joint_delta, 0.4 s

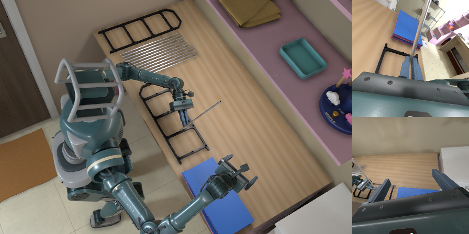R joints 111 75 -69 87 -76 77 -9, 513 -413 446, 74 36 -57, 44 -90 0, 110. L joints 43 28 -46 93 -78 62 -40, 466 -18 113, -5 -92 -39, -96 -6 26, 7. Torso joints 309. Base. Camera 8 -785 1728, 23 44 -87, 94 -32 8

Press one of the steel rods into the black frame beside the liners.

L419413490501544498259493
